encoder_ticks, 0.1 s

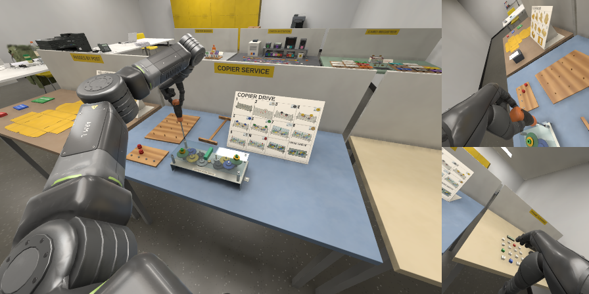R joints -31 63 46 131 58 -53 22, 406 -411 222, 42 2 -91, 91 5 42, 96, tips 15 -12 123, 21 106 124, 4 106 125, -13 107 122, -28 104 102. L joints 113 55 -101 56 60 -115 105, 478 599 299, 0 0 -100, 44 -90 0, 12, tips 15 -25 124, 16 -60 125, 7 -45 62, -11 -43 56, -22 -42 51. Torso joints 290. Base. Head 37 38. Camera 81 52 591, 60 47 -64, 60 -80 -3
1699,2767,2570,3541,2705,1447,2301,96,15,-12,123,21,106,124,4,106,125,-13,107,122,-28,104,102,3329,2676,896,2687,2733,745,3243,12,15,-25,124,16,-60,125,7,-45,62,-11,-43,56,-22,-42,51,290,0,0,2048,2468,2480

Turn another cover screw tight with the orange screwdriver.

1699,2767,2570,3541,2705,1447,2301,96,15,-12,123,21,106,124,4,106,125,-13,107,122,-28,104,102,3327,2679,897,2692,2733,745,3246,0,16,-36,122,17,-50,122,7,-45,62,-11,-43,55,-22,-42,51,290,0,0,2048,2468,2480
